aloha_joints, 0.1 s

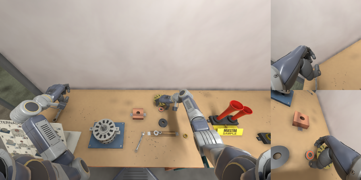R joints 27 38 -34 39 60 -62 -80, 569 -214 53, 0 0 -100, 51 86 0, 60, tips 15 9 125, 23 84 125, 6 85 125, -10 40 66, -21 39 60. L joints 36 14 6 109 36 -73 -37, 492 389 309, 40 1 -92, -92 0 -40, 10, tips 17 -29 106, 18 -65 108, 6 -43 74, -10 -40 66, -21 -39 59. Torso joints 804. Base. Head 0 50. Camera 111 0 810, 64 0 -77, 0 -100 0
[0.623, 0.237, 0.104, 1.897, 0.629, -1.277, -0.642, 0.11, 0.017, -0.029, 0.106, 0.018, -0.065, 0.108, 0.006, -0.043, 0.074, -0.010, -0.040, 0.066, -0.021, -0.039, 0.059, 0.475, 0.669, -0.601, 0.685, 1.041, -1.075, -1.393, 0.63, 0.015, 0.009, 0.125, 0.023, 0.084, 0.125, 0.006, 0.085, 0.125, -0.010, 0.040, 0.066, -0.021, 0.039, 0.060, 0.804, 0.000, 0.000, 0.000, 0.001, 0.872]

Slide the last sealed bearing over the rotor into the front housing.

[0.623, 0.237, 0.103, 1.896, 0.629, -1.277, -0.642, 0.10, 0.017, -0.029, 0.106, 0.017, -0.065, 0.108, 0.006, -0.043, 0.075, -0.010, -0.040, 0.066, -0.021, -0.039, 0.060, 0.453, 0.678, -0.588, 0.621, 1.062, -1.044, -1.436, 0.63, 0.015, 0.008, 0.125, 0.023, 0.084, 0.125, 0.006, 0.085, 0.125, -0.011, 0.040, 0.066, -0.021, 0.038, 0.059, 0.804, 0.000, 0.000, 0.000, 0.001, 0.871]
